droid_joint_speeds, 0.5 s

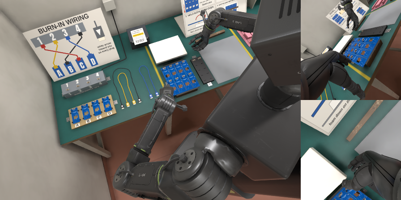R joints 5 57 -17 83 -101 65 -62, 462 -389 879, 45 74 -50, -26 -43 -87, 32, tips 13 17 104, 18 61 106, 3 62 105, -10 62 102, -23 64 92. L joints 31 30 -77 116 17 -55 29, 352 -45 890, 5 -7 -100, -58 81 -9, 79, tips 13 6 104, 18 -85 106, 3 -85 105, -10 -86 102, -23 -82 89. Torso joints 842. Base. Camera 113 267 1738, 33 -26 -91, -76 -65 -9

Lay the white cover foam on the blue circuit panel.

[0.17, -0.23, -0.13, -0.20, -0.11, -0.06, -0.03, 0.61, 0.000, 0.000, 0.000, 0.000, 0.000, 0.000, 0.000, 0.000, 0.000, 0.000, 0.000, 0.000, 0.000, 0.000, 0.000, 0.00, 0.00, 0.00, 0.00, 0.00, 0.00, 0.00, 0.02, 0.000, 0.000, 0.000, 0.000, 0.000, 0.000, 0.000, 0.000, 0.000, 0.000, 0.000, 0.000, 0.000, 0.000, 0.000, 0.000, 0.000, 0.000, 0.000]
